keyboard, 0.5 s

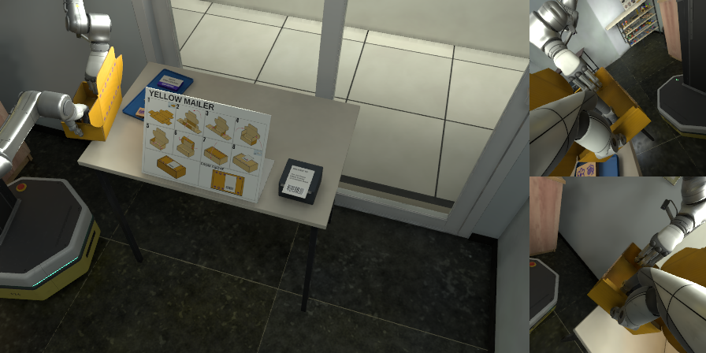R -636 1196 1116, 1 100 -9, 2 9 100, 4, tips 19 51 132, 25 71 135, 7 70 134, -12 69 132. L -616 1196 1336, 1 100 7, 18 -7 98, 3, tips 18 -44 133, 24 -64 136, 6 -63 136, -12 -61 131. Base. Camera 2090, -1 79 61, 100 1 0

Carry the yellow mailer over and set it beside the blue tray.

R> d32 f1 s79 i1 q3 l3 x4 L> d22 r5 s79 i1 q3 l3 x3 thumb -1 0 0 index 1 -2 1 middle 0 -1 -1
